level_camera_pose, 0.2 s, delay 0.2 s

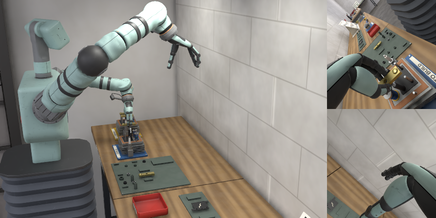R 60 292 1414, 0 100 0, 97 0 24, 81, tips 13 -10 103, 18 89 104, 3 90 105. L -204 726 2042, 0 100 -1, -30 1 95, 13, tips 13 -27 104, 20 -53 105, 6 -53 105. Base. Camera 1756, -1 30 95, 100 3 0
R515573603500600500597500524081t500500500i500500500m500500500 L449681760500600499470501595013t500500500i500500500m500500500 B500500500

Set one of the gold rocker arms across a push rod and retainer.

L449682760500600500470500595000t500488496i499505498m499506498
